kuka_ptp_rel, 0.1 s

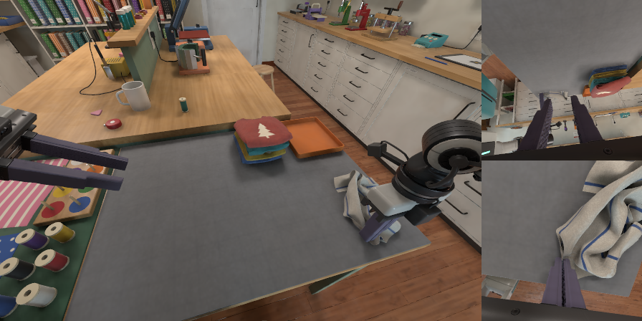R joints 84 74 -87 130 -90 91 40, 321 -302 835, -7 -1 -100, 25 -97 -1, 2. L joints 109 96 -94 127 137 -64 -49, 347 211 1027, 20 -79 -57, 97 25 0, 35. Torso joints 288. Base. Head 0 46. Camera 150 0 1258, 70 0 -72, 0 -100 0

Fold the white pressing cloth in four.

R: PTP_REL {A1 0.54, A2 0.17, A3 0.56, A4 0.41, A5 0.35, A6 0.47, A7 -0.26}
R: GRIP(0.0)
L: PTP_REL {A1 0.00, A2 0.09, A3 0.00, A4 0.01, A5 0.04, A6 -0.04, A7 -0.07}
